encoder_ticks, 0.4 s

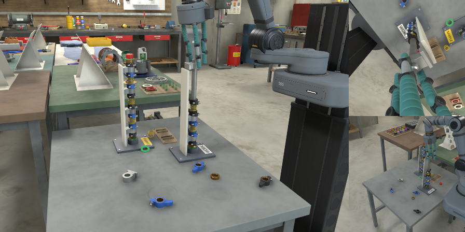R joints 51 -46 15 93 -32 99 -127, 442 -159 360, -19 -1 -98, 98 2 -19, 38. Torso joints 764. Base. Camera 1031 710 529, -47 -82 -34, -87 49 1
2633,1527,2219,3110,1685,3173,605,38,764,0,0,2048

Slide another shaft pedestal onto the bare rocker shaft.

2710,1440,2135,3310,1823,2858,735,32,764,0,0,2048
